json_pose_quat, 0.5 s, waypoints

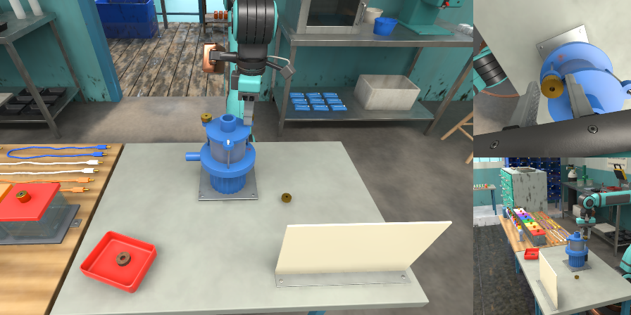R 357 2 218, 0 0 -100, 99 -16 0, 35. Camera 927 -59 582, -75 4 -66, 4 100 2
{"arm": {"position": [0.357, 0.002, 0.218], "rotation": [0.001, -0.760, -0.649, 0.000], "gripper": 0.035}}

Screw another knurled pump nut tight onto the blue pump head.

{"arm": {"position": [0.357, 0.001, 0.219], "rotation": [0.000, -0.218, -0.976, -0.001]}}
